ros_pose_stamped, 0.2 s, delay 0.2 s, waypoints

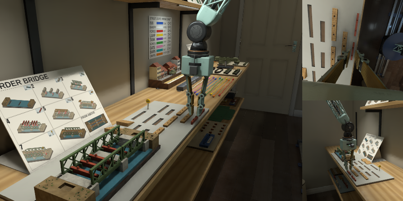R 772 -11 70, 0 0 -100, -100 1 0, 21. Camera 490 1019 430, 42 -86 -29, -90 -44 0
pose: {position: {x: 0.7717, y: -0.0114, z: 0.0695}, orientation: {x: -0.704, y: 0.711, z: 0.001, w: 0.001}}
gripper: {position: 0.0209}

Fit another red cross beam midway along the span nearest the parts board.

pose: {position: {x: 0.7723, y: -0.0124, z: 0.0678}, orientation: {x: -0.704, y: 0.710, z: -0.001, w: 0.000}}
